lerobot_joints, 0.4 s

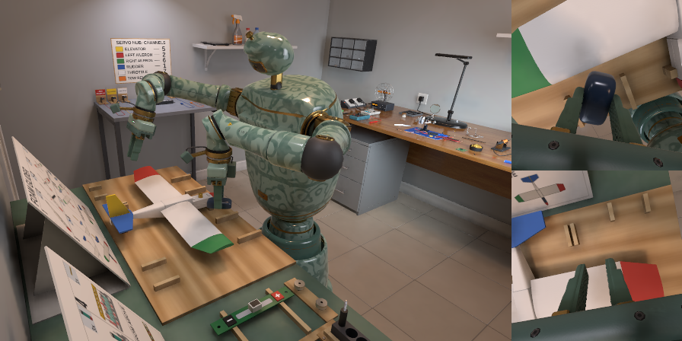R joints 119 40 -92 108 116 -104 101, 567 -167 161, 34 0 -94, 0 -100 0, 24. L joints 115 44 -92 123 134 -110 78, 438 161 112, 0 0 -100, -60 -80 0, 33. Torso joints 198. Base. Camera 860 898 569, -55 -74 -39, -82 58 4
{"right_j1.pos": 118.8, "right_j2.pos": 40.4, "right_j3.pos": -92.0, "right_j4.pos": 108.4, "right_j5.pos": 116.2, "right_j6.pos": -103.9, "right_j7.pos": 100.7, "right_grip.pos": 22, "left_j1.pos": 115.2, "left_j2.pos": 43.9, "left_j3.pos": -92.5, "left_j4.pos": 123.2, "left_j5.pos": 133.8, "left_j6.pos": -109.6, "left_j7.pos": 77.9, "left_grip.pos": 30, "t1.pos": 198.0, "forward.pos": 0.0, "left.pos": 0.0, "turn_left.pos": 0.0}

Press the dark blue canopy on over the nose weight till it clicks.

{"right_j1.pos": 118.7, "right_j2.pos": 40.5, "right_j3.pos": -92.0, "right_j4.pos": 108.5, "right_j5.pos": 116.1, "right_j6.pos": -103.9, "right_j7.pos": 100.7, "right_grip.pos": 22, "left_j1.pos": 119.3, "left_j2.pos": 25.8, "left_j3.pos": -97.6, "left_j4.pos": 117.1, "left_j5.pos": 131.2, "left_j6.pos": -99.2, "left_j7.pos": 107.8, "left_grip.pos": 0, "t1.pos": 198.0, "forward.pos": 0.0, "left.pos": 0.0, "turn_left.pos": 0.0}
